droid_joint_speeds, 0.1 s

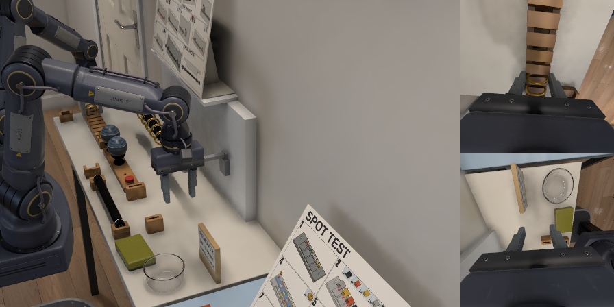R joints -31 11 -58 89 -9 76 -114, 392 -406 180, -1 0 -100, -100 -1 1, 50. L joints 9 14 -30 104 -10 52 59, 353 455 42, 0 -1 -100, -100 -2 0, 46. Torso joints 405. Base. Camera 32 -1609 954, 33 82 -47, 92 -38 -2

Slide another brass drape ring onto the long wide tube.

[0.00, 0.00, 0.00, 0.00, 0.00, 0.00, 0.00, 0.54, -0.14, -0.20, 0.00, -0.12, -0.10, 0.34, 0.10, 0.63, 0.000, 0.000, 0.000, 0.00]
